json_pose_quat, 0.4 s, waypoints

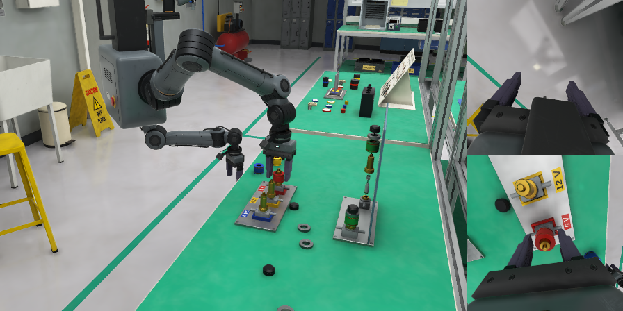R 306 -568 867, 0 0 -100, -59 81 0, 51. L 461 41 564, 0 0 -100, 0 -100 0, 94. Base. Camera -407 -1630 1468, 42 82 -39, 89 -46 0
{"right": {"position": [0.306, -0.568, 0.867], "rotation": [0.001, -0.311, 0.950, 0.001], "gripper": 0.051}, "left": {"position": [0.461, 0.041, 0.564], "rotation": [0.000, -1.000, 0.000, 0.000], "gripper": 0.094}, "base": [0.000, 0.000, 0.000]}

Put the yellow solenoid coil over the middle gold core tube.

{"right": {"position": [0.316, -0.552, 0.913], "rotation": [0.001, -0.311, 0.950, 0.000], "gripper": 0.055}}
